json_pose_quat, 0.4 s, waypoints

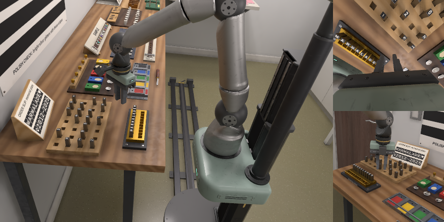R 449 -75 84, -1 0 -100, 73 -68 -1, 23. Base. Camera 351 772 687, -8 -79 -60, -99 1 11
{"arm": {"position": [0.449, -0.075, 0.084], "rotation": [0.001, -0.916, -0.400, 0.003], "gripper": 0.023}, "base": [0.000, 0.000, 0.000]}

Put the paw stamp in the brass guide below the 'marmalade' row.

{"arm": {"position": [0.494, -0.074, 0.083], "rotation": [0.003, -0.991, -0.135, 0.001]}}
